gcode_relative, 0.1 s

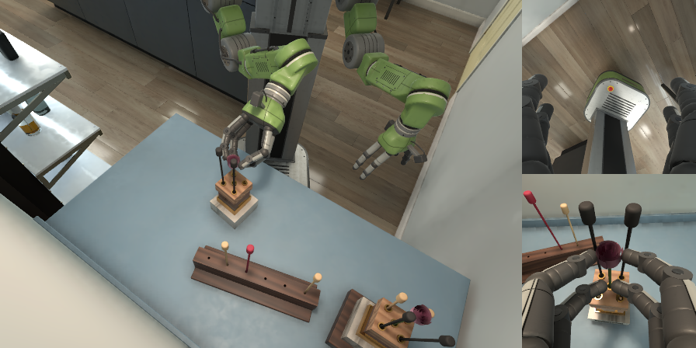R 555 -123 1055, 73 -43 -53, -51 -86 0, 24, tips 19 -19 147, 18 21 148, -18 10 144, -18 -10 144. L 415 284 906, 0 0 -100, 44 -90 0, 126, tips 18 74 147, 18 -74 147, -18 -74 147, -18 74 147. Base. Camera 944 -91 1580, -56 3 -83, -5 100 7

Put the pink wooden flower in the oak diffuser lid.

T1 G91 G1 X0.0 Y0.0 Z0.0 A0.0 B0.0 C0.0 S26.8
T1 M100 (thumb) 0.2 -1.5 0.2
T1 M100 (index) 0.0 1.4 0.3
T1 M100 (middle) 0.0 1.0 0.0
T1 M100 (ring) 0.0 -1.0 0.0
